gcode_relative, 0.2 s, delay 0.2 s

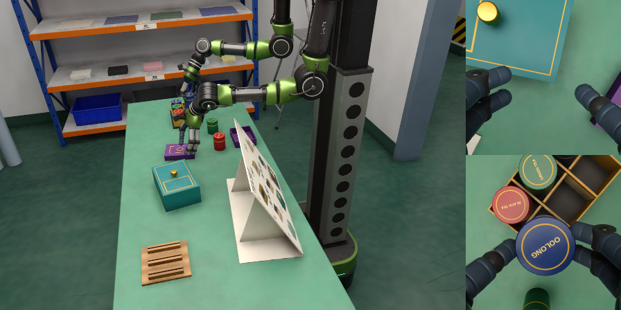R 478 -343 152, 19 -22 -96, -71 -70 2, 44, tips 0 -30 145, 12 31 146, -12 31 146. L 545 99 139, 36 11 -93, 29 -96 0, 57, tips 0 38 146, 12 -36 146, -12 -36 146. Base. Camera 592 1314 867, -15 -82 -54, -98 21 -5

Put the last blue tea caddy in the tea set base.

T1 G91 G1 X0.6 Y-0.4 Z-10.8 A0.3 B0.7 C0.0 S29.1
T2 G91 G1 X0.0 Y0.0 Z0.0 A0.0 B0.0 C0.0 S56.7
